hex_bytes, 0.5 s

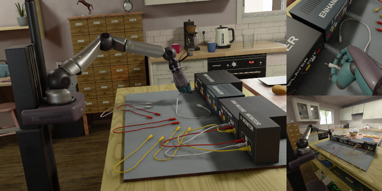R 219 486 1675, 33 86 38, 15 35 -93, 1, tips 18 35 106, 19 56 108, 7 45 63, -10 43 56, -22 42 51. Base. Camera 547, -2 28 96, 100 8 0

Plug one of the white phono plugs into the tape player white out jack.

87781C92A7D58558EAFFF800800800800800800800800800800800800800800800800800800
